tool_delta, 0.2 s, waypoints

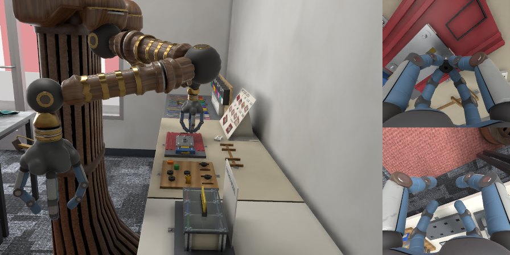R -326 445 729, 0 100 0, 93 0 37, 60, tips 0 -40 179, 40 0 179, 0 40 179, -40 0 179. L 30 562 1819, 0 100 -1, -13 0 99, 22, tips 0 20 178, 21 0 179, 0 -22 179, -21 0 178. Base. Camera 644, 2 29 96, 100 -5 0

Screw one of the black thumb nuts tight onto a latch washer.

R499500500500500500501t500500500i500500501m500500501r500500501 L500499502500500500485t500486493i479499488m500520488r519501489 B500500500
